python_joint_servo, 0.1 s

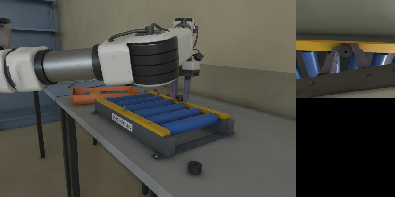R joints 41 95 -78 91 95 -102 -152, 781 40 875, 0 -1 -100, 39 -92 1, 34. Torso joints 505. Base. Camera 342 -560 1043, 45 86 -24, 89 -46 2
arm.servo_j([0.717, 1.651, -1.360, 1.592, 1.653, -1.787, -2.653])
arm.gripper.move(0.034)
torso.move(0.505)
base.move(0.000, 0.000, 0.000)

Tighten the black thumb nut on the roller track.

arm.servo_j([0.716, 1.639, -1.349, 1.594, 1.640, -1.798, -2.857])
arm.gripper.move(0.022)
